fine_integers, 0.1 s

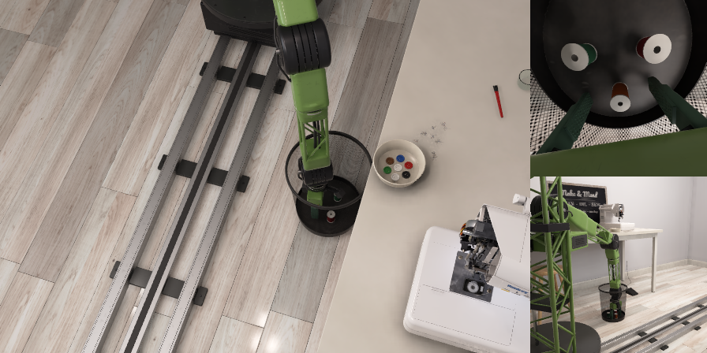R 828 -44 21, 0 0 -100, 92 -40 0, 95. Base. Camera 1718 -279 2062, -45 4 -89, 25 97 -8
82824,-4369,2141,-26239,-17251,36,9548,0,0,0

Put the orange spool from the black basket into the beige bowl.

82821,-4524,2138,-26240,-17251,34,5749,20,-3,-4
